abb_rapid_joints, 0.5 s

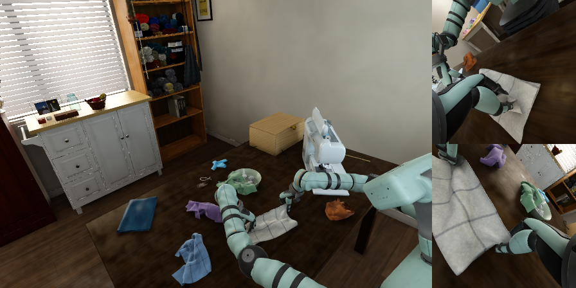R joints 89 42 -53 90 88 -102 82, 642 -66 37, -19 -4 -98, 96 20 -19, 0, tips 12 35 106, 15 42 105, 4 37 105. L joints 94 38 -46 45 143 -128 -51, 660 156 37, 6 7 -100, 56 82 9, 0, tips 12 -33 104, 17 -43 104, 4 -43 103. Torso joints 78. Base. Camera 84 600 845, 77 -44 -47, -54 -84 -8
T_ROB_R: MoveAbsJ [89.5,41.7,-53.0,90.0,87.9,-102.3,81.7], vmax, fine, tool0;
T_ROB_R: g_MoveTo 0.0;
T_ROB_R: Set_thumb [12.4,35.2,105.6];
T_ROB_R: Set_index [14.8,41.7,105.1];
T_ROB_R: Set_middle [4.5,37.3,104.6];
T_ROB_L: MoveAbsJ [94.4,37.5,-45.8,45.3,143.5,-127.7,-50.6], vmax, fine, tool0;
T_ROB_L: g_MoveTo 0.0;
T_ROB_L: Set_thumb [12.2,-33.2,104.2];
T_ROB_L: Set_index [17.5,-43.5,104.1];
T_ROB_L: Set_middle [4.1,-43.5,102.8];
Set_torso [78.4];
Set_base [0.0,0.0,0.0];

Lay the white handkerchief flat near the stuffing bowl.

T_ROB_R: MoveAbsJ [90.7,39.8,-53.8,84.4,91.5,-104.1,81.2], vmax, fine, tool0;
T_ROB_R: Set_thumb [14.0,53.2,98.9];
T_ROB_R: Set_index [16.2,30.0,100.5];
T_ROB_R: Set_middle [4.3,33.4,102.2];
T_ROB_L: MoveAbsJ [93.7,36.9,-44.4,44.4,137.4,-122.8,-54.9], vmax, fine, tool0;
T_ROB_L: Set_thumb [13.5,-36.1,103.4];
T_ROB_L: Set_index [17.0,-41.6,103.3];
T_ROB_L: Set_middle [4.1,-42.6,102.3];
Set_base [0.1,-0.1,0.0];
